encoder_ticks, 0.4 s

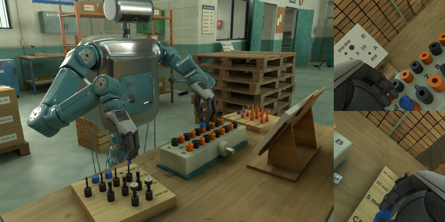R joints 26 46 -9 123 30 -94 41, 490 -349 891, 0 0 -100, 96 -26 0, 12, tips 15 34 124, 24 60 125, 6 61 125. L joints 68 10 -60 103 23 -98 60, 536 -8 932, 5 -4 -100, -99 10 -5, 18, tips 15 -30 124, 23 -64 126, 5 -62 124. Torso joints 257. Base. Camera 1075 -812 1238, -65 71 -28, 74 67 -2
2343,2567,1950,3450,2387,975,2510,12,15,34,124,24,60,125,6,61,125,2817,2159,1369,3219,2314,928,2734,18,15,-30,124,23,-64,126,5,-62,124,257,0,0,2048

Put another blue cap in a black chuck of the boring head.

2493,2484,1837,3427,2358,892,2513,0,17,50,118,22,52,122,6,52,121,2792,2338,1427,3373,2402,920,2708,29,15,-25,124,23,-68,126,6,-68,125,256,0,0,2048
